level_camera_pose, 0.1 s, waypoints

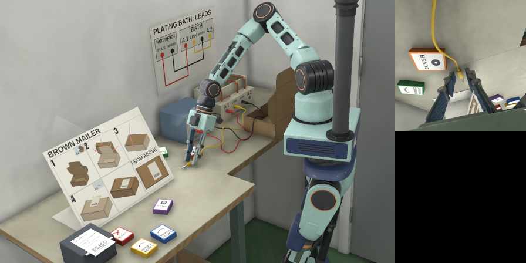R -97 966 1775, -32 89 -32, 71 1 -70, 31. Base. Camera 993, -3 43 90, 100 8 0
R476741694468589468571501430031 B500500500

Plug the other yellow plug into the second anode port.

R476742693467589468570501429031
